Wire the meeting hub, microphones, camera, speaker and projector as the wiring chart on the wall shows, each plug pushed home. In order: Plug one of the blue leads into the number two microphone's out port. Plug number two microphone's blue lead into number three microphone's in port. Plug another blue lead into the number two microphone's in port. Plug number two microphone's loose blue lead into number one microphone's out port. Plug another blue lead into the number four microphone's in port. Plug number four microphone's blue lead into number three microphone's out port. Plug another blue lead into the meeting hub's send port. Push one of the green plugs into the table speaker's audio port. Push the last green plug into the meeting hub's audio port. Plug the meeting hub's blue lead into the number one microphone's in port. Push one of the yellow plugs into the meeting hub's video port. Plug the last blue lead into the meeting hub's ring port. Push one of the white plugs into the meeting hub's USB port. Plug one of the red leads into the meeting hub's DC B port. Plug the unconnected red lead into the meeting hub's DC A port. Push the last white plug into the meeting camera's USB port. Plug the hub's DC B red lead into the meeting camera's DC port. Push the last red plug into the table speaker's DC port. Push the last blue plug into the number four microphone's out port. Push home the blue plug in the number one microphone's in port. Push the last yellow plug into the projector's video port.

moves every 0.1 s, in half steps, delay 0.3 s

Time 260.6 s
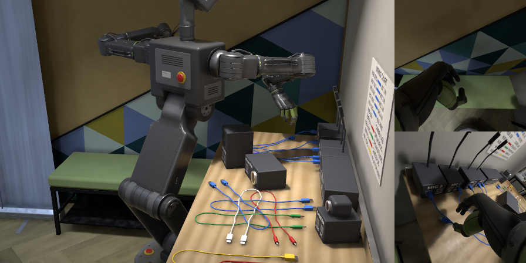C520 R606679757512599503542497409028t515525624i523568625m506568625r490541566l478540559e608602711 L483628856554584491518478404009t518470607i518436608m507456574r490460566l479461560e391596807

hold
hold
R498498499500500500500
hold
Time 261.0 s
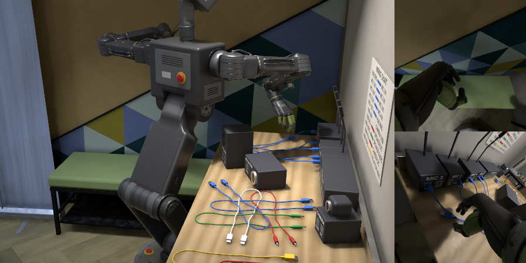C520 R605686758511599501537497407028t515525624i523568625m506568625r490541566l478540559e605604718 L483628856554584491518478404009t518470607i518436608m507456574r490460566l479461560e391596807

hold
hold
R518496489500502500500t500499500
R535494478500504500500
R552494471500506500500
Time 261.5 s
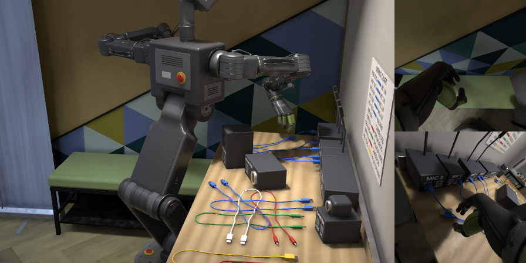C520 R605685758511599501537497407028t515525624i523568625m506568625r490541566l478540559e605604718 L483628856554583491518478404009t518470607i518436608m507456574r490460566l479461560e391596807

R560494467500506500500
R560500470500506500500
R554510478500506500500
R540522490501506498500
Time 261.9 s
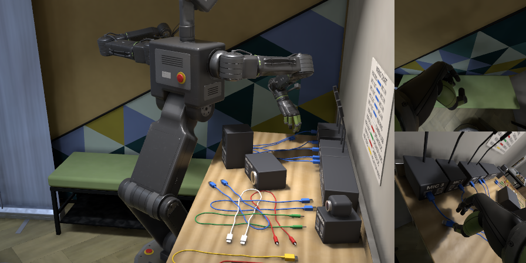C520 R613685754511599500534496406029t515525624i523568625m506568625r490541566l478540559e607603714 L483628856554583491518478404009t518470607i518436608m507456574r490460566l479461560e391596807

R527532499501506498500
R513536503
R506534502
R499528507500498500500
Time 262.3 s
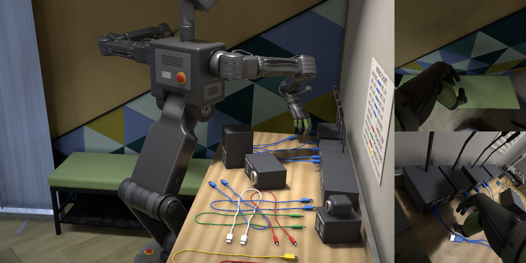C520 R623688751511599500530497405029t515525624i523568625m506568625r490541566l478540559e609604710 L483628856554584491518478404009t518470607i518436608m507456574r490460566l479461560e391596807

R497522513500494500500
R495510524500490500500
R492502530500486500500
R489500531500486500500
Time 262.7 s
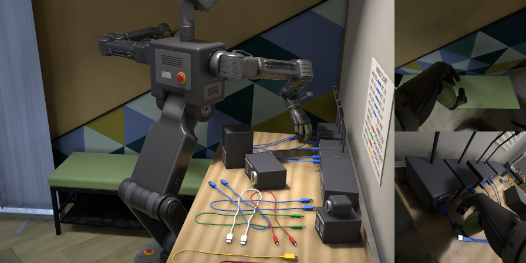C520 R624695753511599500530496405028t515525624i523568625m506568625r490541566l478540559e607609713 L483628856554584491518478404009t518470607i518436608m507456574r490460566l479461560e391596807

R486498528501486498500t500500501
R485498524501486498500
R489498519500488500500t500499501
R494498510
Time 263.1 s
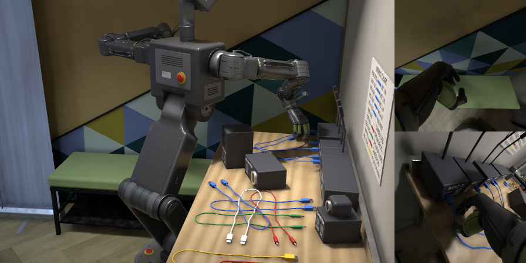C520 R623696759511599501539496408028t515525624i523568625m506568625r490541566l478540559e604610718 L483628856554584491518478404009t518470607i518436608m507456574r490460566l479461560e391596807

R497498503
hold
hold
hold
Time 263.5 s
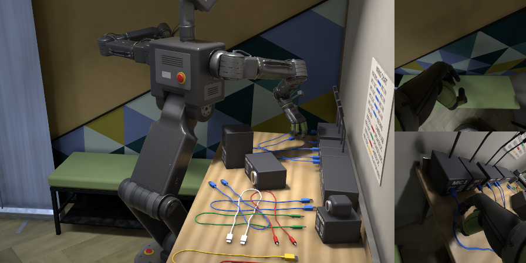C520 R621696763511599501545496411028t515525625i523568625m506568625r490541566l478540559e603610721 L483628856554584491518478404009t518470607i518436608m507456574r490460566l479461560e391596807

R489498491t500498499
R479498484
R473500482
R473500482502500501500
R473500482
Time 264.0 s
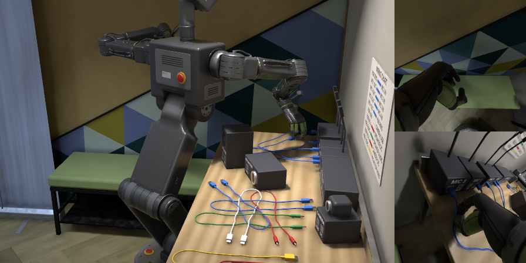C520 R619696762511599501545496411028t515525624i523568625m506568625r490541566l478540559e603610720 L483628856554584491518478404009t518470607i518436608m507456574r490460566l479461560e391596807

R473500482t500501500
R481504486
R488506490
R494506495
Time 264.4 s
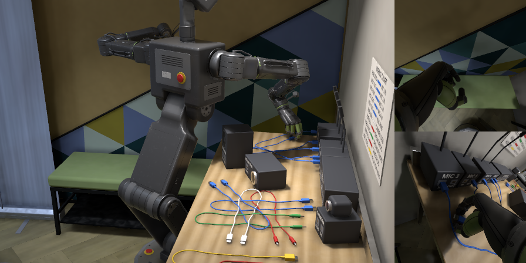C520 R613696759511599502545497411029t515524624i523568625m506568625r490541566l478540559e604610718 L483628856554583491518478404009t518470607i518436608m507456574r490460566l479461560e391596807

hold
Rt498500501
Rt499504500i500498500m500498500
Rt500512497i500494498m500494498r500500497l501500498
Rt500517495i499491498m500491497
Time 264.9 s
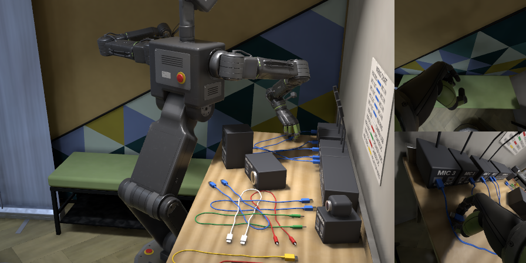C520 R611697758511599502545497411028t516525624i523568625m506569625r490541566l478540559e605610717 L483628856554583491518478404009t518470607i518436608m507456574r490460566l479461560e391596807

Rt500511497i500495499m500495498r500500497l501500497
Rt499499501i500500501m500500501r500500497
Rt499492502i501503501m500503502r500500497l500500498
R500504497t499493502m500502502r500501498l500501498
R500508497i500501501r500501500l500501500
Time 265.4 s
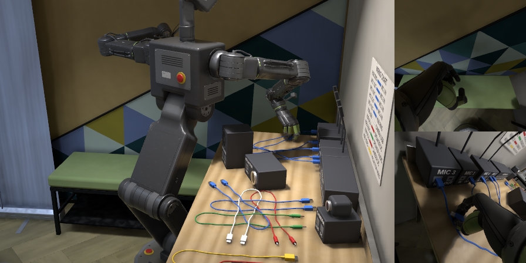C520 R611697758511599502545497411013t516535622i523562624m506563623r490540563l479540557e605610717 L483628856554584491518478404009t518470607i518436608m507456574r490460566l479461560e391596807

Rr500500502l500500501
hold
Rr500500502l500499502
hold
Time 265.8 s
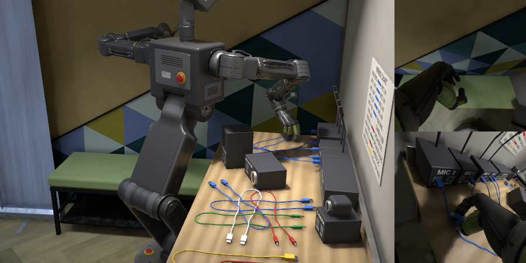C520 R611697757511599502545497411016t516533623i524565625m506563624r490541561l479541555e605610717 L483628856554583491518478404009t518470607i518436608m507456574r490460566l479461560e391596807

hold
R498508499t500509498i499493498m500496499
R498506499t503527489i498484494m499487495r500500499l500500499
R497504497t506542475i497476489m499478489r500500497l501500498
R498502496t507544471i496475488m499476488
R498500496t507544471r500500497l501501498
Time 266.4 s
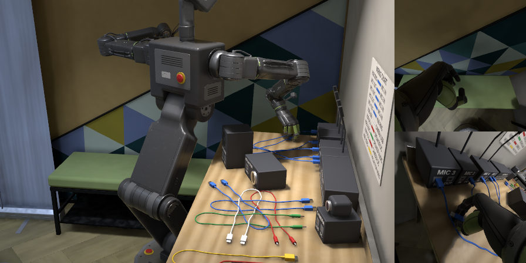C520 R611697758511599502545497411013t516534623i523562625m506562623r490541563l479539558e605610717 L483628856554583491518478404009t518470607i518436608m507456574r490460566l479461560e391596807

Rt507545471r499500497l500501498
Rt507546469i493475488m500476487l500500498
Ri493474488m500475487r500501497l500500498
hold
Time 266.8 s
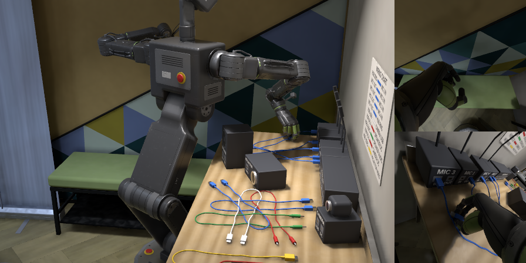C520 R611697758511599502545497411009t516536622i527560624m505560623r491541560l479540555e605610717 L483628856554584491518478404009t518470607i518436608m507456574r490460566l479461560e391596807

Rt506546469i496472487r500501498l500501498
hold
Rt506547468i496471486m499475486r499501499
hold
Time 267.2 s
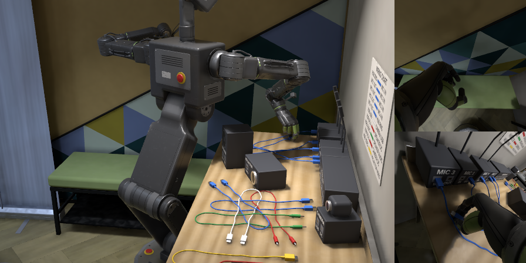C520 R611697757511599502545497411009t518536623i522561625m505559624r490542557l479540553e605610717 L483628856554583491518478404009t518470607i518436608m507456574r490460566l479461560e391596807

hold
hold
R506488490
R511474481501504498500
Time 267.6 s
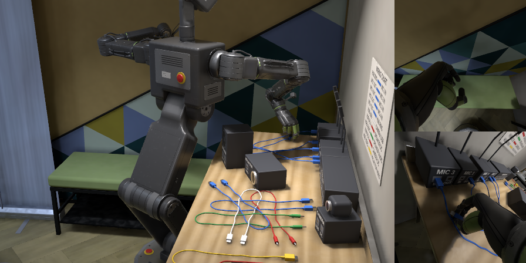C520 R611697757511599502545497411009t519536623i525561625m506559624r490542556l478541551e605610717 L483628856554583491518478404009t518470607i518436608m507456574r490460566l479461560e391596807

R515460476501518498500t505546470i493472487m498475486r500501499l500501499
R514454481502532501500t503541477i494476490m498478489
R513458488500544500500t502537481i495478491m499481490
R511466496500550500500
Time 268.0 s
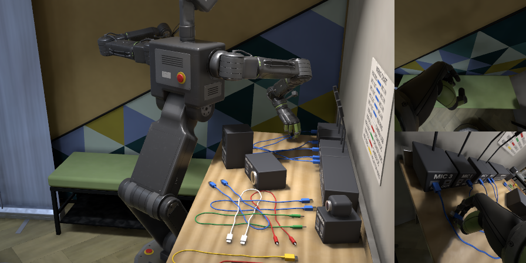C520 R612694755511599502542497410009t519536623i525561625m506559625r490542556l478541551e606608715 L483628856554584490518478404009t518470607i518436608m507456574r490460566l479461560e391596807

R510468501500554500500i493480492
R511474499500554500500
R513496498500544500500t504541478i490479491m505480490
R514520493500534500500t503538480i491479491m505481491
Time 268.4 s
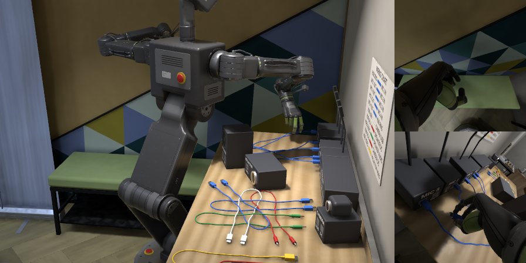C520 R615685753511599498510497401007t517535624i530558625m500557624r490543555l478542551e607606713 L483628856554583491518478404009t518470607i518436608m507456574r490460566l479461560e391596807

R512530495500518500500t503540478i491476490m504479489
R510528495t503537480i491476490
R505516497t507532482i490474489m499485491
R501506498
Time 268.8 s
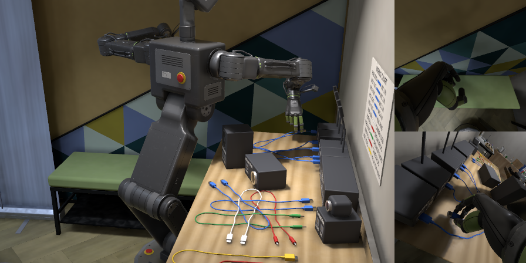C520 R617686753510599495480497402003t515540623i529561626m506555625r490543555l478542551e606608714 L483628856554584491518478404009t518470607i518436608m507456574r490460566l479461560e391596807

hold
R500498497t507527485i487478491m500486492
Rt506519491i488482494m500489495
Rt506517492m501491495
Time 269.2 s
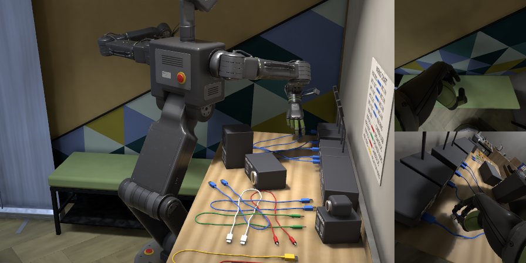C520 R618689753510599494479496402000t512547621i533559626m505551623r490543555l478542551e605611715 L483628856554584491518478404009t518470607i518436608m507456574r490460566l479461560e391596807

Rt506520491i491477492m501490495
Rt506526486i492473489m500488493
Rt505531482i491469487m499486491
Ri489471488
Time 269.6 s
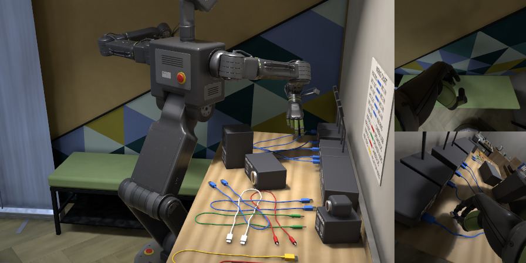C520 R618689753510599494480497402000t514545622i528565628m505550623r490543555l478542551e605610715 L483628856554584491518478404009t518470607i518436608m507456574r490460566l479461560e391596807

Rt504533481i486474490m497484490
Rt505532481i488473489
hold
R504498495500492500500
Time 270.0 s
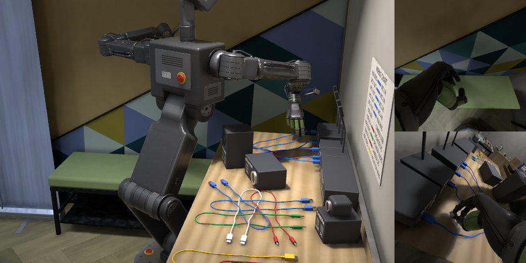C520 R618689753510599495480497402000t513545622i531562627m506550624r490543555l478542551e605610715 L483628856554584491518478404009t518470607i518436608m507456574r490460566l479461560e391596807

R514498493500478500500t504524487i487478492m499486492
R525498490502462501500t505518491i488481493m500489494
R532496488502450501500
R536496486500446500500t502517492i495488495
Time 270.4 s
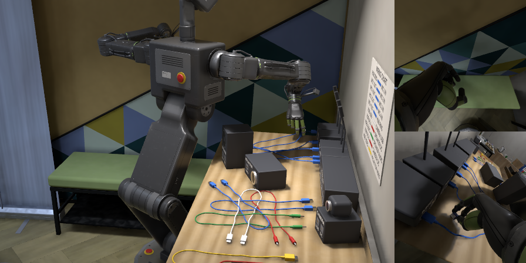C520 R619689753510599495484496401000t513547621i533560627m505551624r490543555l478542551e606610715 L483628856554584491518478404009t518470607i518436608m507456574r490460566l479461560e391596807

R536496486500444500500t502523488i495486493m496486492e512474476
R533498486500458500500t503528484i494483492m496484490
R532498491501478498500t504532479i493481490m496481488
R524498494501492498500t506534475i492482490m497479486
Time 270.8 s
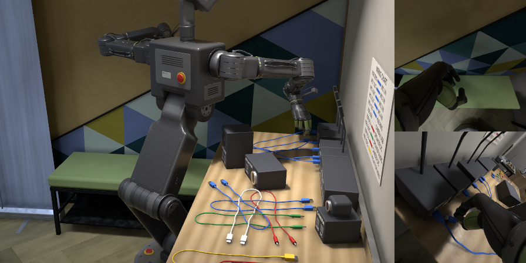C520 R626689751510599499520497402000t517548621i525551625m509551625r490543555l478542551e608607711 L483628856554584491518478404009t518470607i518436608m507456574r490460566l479461560e391596807

Rt508537471i493479487m498477484
Rt508538469i493478486m498476483
Rt506533475i495482490m498480487r500501499l500501499
Rt504527481i497485493m498483491r500501498l500501498
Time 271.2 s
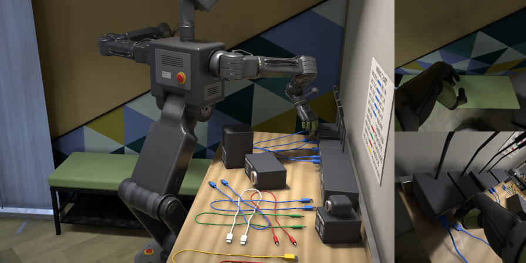C520 R632689749511599501536497407000t515551620i524548624m506550624r490543555l478542551e609604708 L483628856554584491518478404009t518470607i518436608m507456574r490460566l479461560e391596807

Rt502520486i498489495m498487493r500501498
Rt501514491i501492497m498491496r500501498l500501498
Rt499507495i501497500m497495499r500501498
Rt497498499i500503502m497499501
R497496497t498492502i500504502m501503502
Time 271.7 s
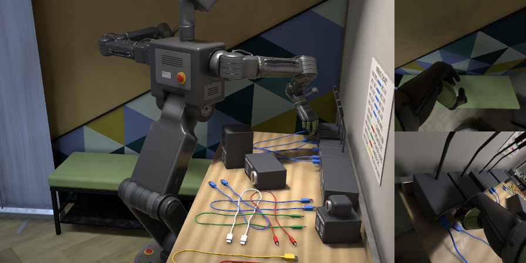C520 R632689749511599501535497407000t517550620i526547624m508550624r490544554l477543549e609604708 L483628856554584491518478404009t518470607i518436608m507456574r490460566l479461560e391596807

R487488499t498487502i501508502m501508502r500499501l500500502
R476476497500498500500t497478503i502516503m499516503r500497509l502496507
R465462488500494500500t497474503i502518502m499521502l502496508
R459462480500492500500t499482502i500515501m501515501r500498507l501497509
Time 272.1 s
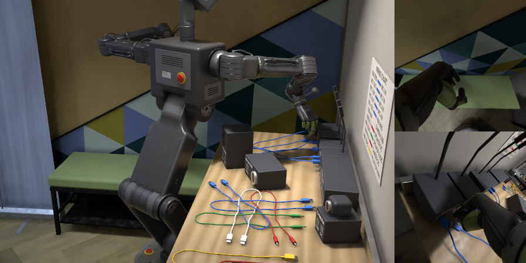C520 R631689749511599501535497407000t515550619i526550626m504549625r490544553l477544548e609604708 L483628856554584491518478404009t518470607i518436608m507456574r490460566l479461560e391596807

R455480485500492500500i500514500m502507499l500499505
R460504492t501498501i499509499r500500502l500499504
R476520497499498502500t501500501i499502498r500500502
R493522499t501501501i498498498r500500502
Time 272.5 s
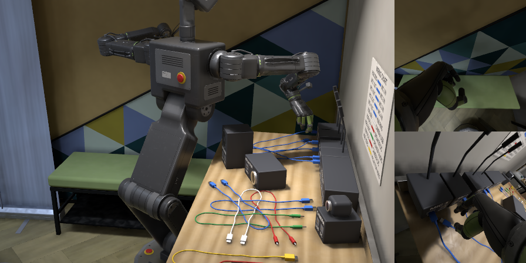C520 R623682747511599502540497408027t513525622i527566629m504569627r490540562l478540557e611600704 L483628856554583491518478404009t518470607i518436608m507456574r490460566l479461560e391596807

R500514500t501501501m500499500r500500502
Rr500500502
Rm501499500r500500502
Rt501501501i499499499m501499499
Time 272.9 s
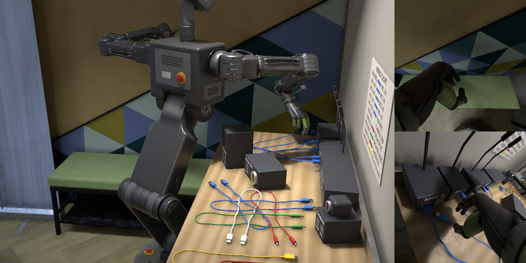C520 R619685747511599501541497409030t513524623i525569626m505570626r490540564l478539560e610601705 L483628856554584491518478404009t518470607i518436608m507456574r490460566l479461560e391596807

hold
hold
R500488497
R500478497
hold
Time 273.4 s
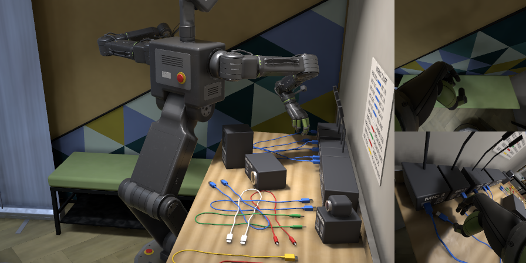C520 R619686747511599501541497409028t514525624i524568625m506568625r490540566l478539560e610602705 L483628856554584491518478404009t518470607i518436608m507456574r490460566l479461560e391596807

R500498497
R500510497
R500514497
R500510497
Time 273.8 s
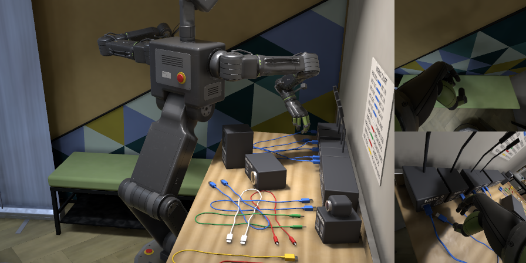C520 R619683747511599501541497409027t515526624i524568625m506568625r490540566l478539560e611600705 L483628856554584491518478404009t518470607i518436608m507456574r490460566l479461560e391596807

hold
hold
hold
hold
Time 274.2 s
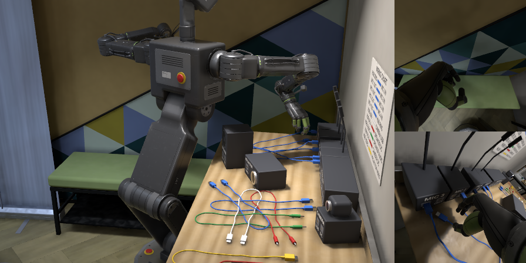C520 R619685747511599501541497409027t515526624i524568625m506568625r490540566l478539560e610601705 L483628856554584491518478404009t518470607i518436608m507456574r490460566l479461560e391596807

R513508503500504500500
R526518509500508500500
R534530513500510500500
R532534515500510497500
R521532510501508498500
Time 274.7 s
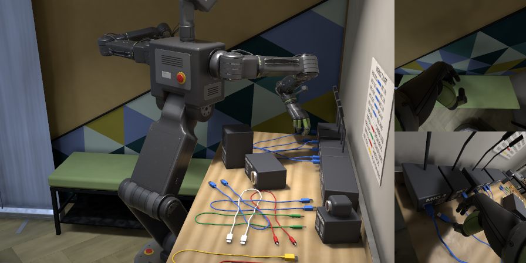C520 R621687748511599501539497408027t515526624i524568625m506568625r490540566l478539560e610602706 L483628856554583491518478404009t518470607i518436608m507456574r490460566l479461560e391596807

R507526501
R501522496500500500500
R500520497
hold
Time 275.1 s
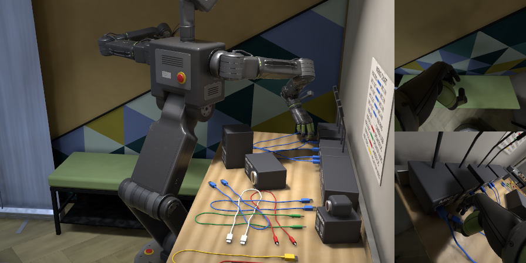C520 R626694751511599500533496406027t515526624i524568625m506568625r490540566l478539560e608607711 L483628856554584491518478404009t518470607i518436608m507456574r490460566l479461560e391596807

R500504497
hold
hold
hold
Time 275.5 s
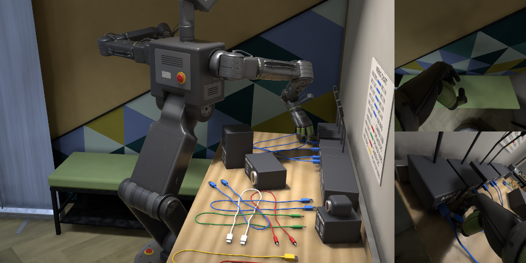C520 R626697751511599500533496406026t515526624i524568625m506568625r490540566l478539560e607610712 L483628856554583491518478404009t518470607i518436608m507456574r490460566l479461560e391596807

Rt501503500i500496500m500496500
R501502496
Rt501503500m500496500
Rt500504500i500496500m500495500
Ri500496500
Rt501505500i500496500m500495500
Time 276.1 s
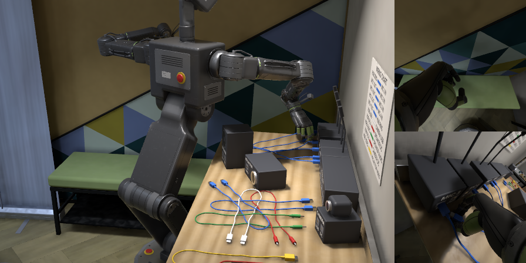C520 R626697751511599501533497406023t515527624i524565625m506565625r490540566l478539560e607610712 L483628856554583491518478404009t518470607i518436608m507456574r490460566l479461560e391596807

Rt501505500i500496500m500495500
Rt501505500i500496500m500495500
Rt500501500i500496500m500501500
Rt500503499i500501500m500499499
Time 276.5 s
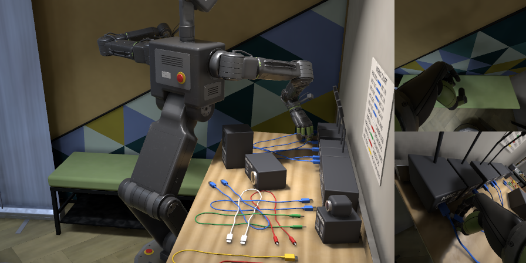C520 R626697751511599501533497406016t514529624i524561625m506560625r490540566l478539560e607610712 L483628856554583491518478404009t518470607i518436608m507456574r490460566l479461560e391596807

Rt502524491i498491496m499490495r500500499l501501498
Rt506543479i496481491m498479489r500500497l501500497
Rt509552466i495474486m498473484l501500497
Ri496474486r500500497l501500497
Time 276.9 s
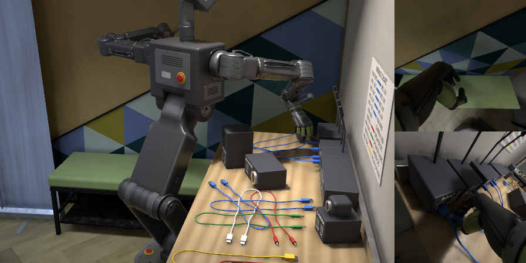C520 R626697751511599500533497406014t514530625i524558626m506559625r490540566l478539560e607609712 L483628856554583491518478404009t518470607i518436608m507456574r490460566l479461560e391596807

Ri496473486m497474484r500500497
Rr500500497l500500498
Rr500500497l500500498
R500500494
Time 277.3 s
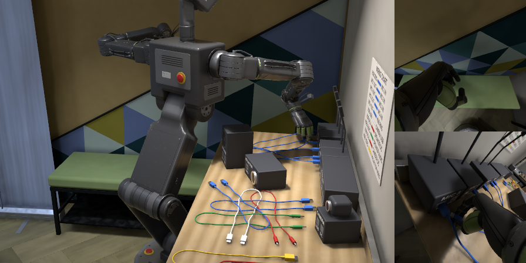C520 R627697751511599500533496406009t515534624i523558625m506557625r490540563l479539557e607610712 L483628856554584491518478404009t518470607i518436608m507456574r490460566l479461560e391596807

Rr500501497l500501498
hold
hold
Rt507549467r499501499l500501498
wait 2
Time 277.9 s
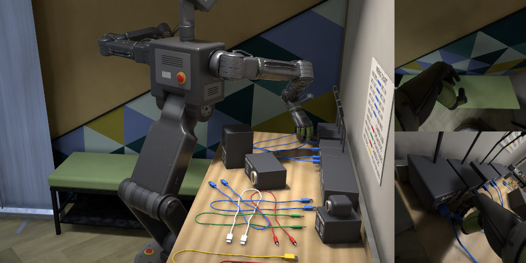C520 R626697751511599500533496406009t515534624i524558625m506557625r491541558l479540553e607610712 L483628856554584491518478404009t518470607i518436608m507456574r490460566l479461560e391596807

R500486497r500501499l500501499
R497470497500504500500
R493454499501512498500
R486448501502522501500
R479456503502536501500
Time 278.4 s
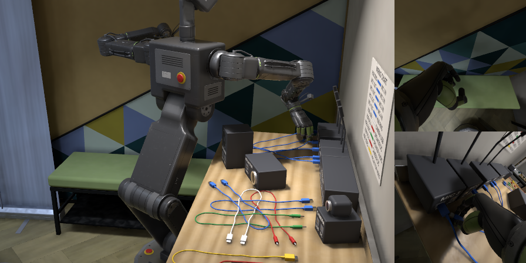C520 R626696750511599500533496406009t515534624i524558625m506558625r490542557l478541551e607609711 L483628856554584491518478404009t518470607i518436608m507456574r490460566l479461560e391596807

R473468503500546500500
R472474502500548500500
R472478502500546500500
R483502498502536501500
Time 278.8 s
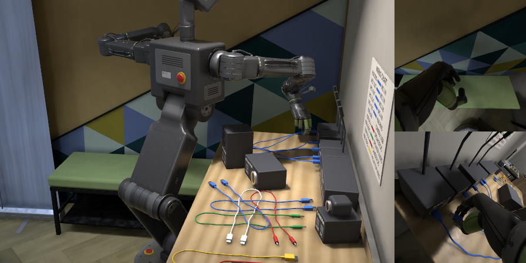C520 R624686751511599499518497402009t515534624i524558625m507558625r490542556l478542551e608605711 L483628856554583491518478404009t518470607i518436608m507456574r490460566l479461560e391596807

R495528496502524501500
R503536497500514500500
R505528497500504500500
R503514497
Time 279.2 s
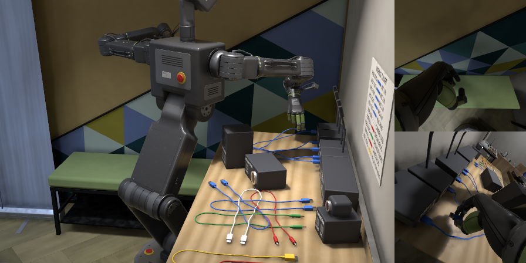C520 R618683752510599495486497401009t515534624i524558625m507558625r490542556l478542551e607606712 L483628856554583491518478404009t518470607i518436608m507456574r490460566l479461560e391596807

hold
hold
hold
hold
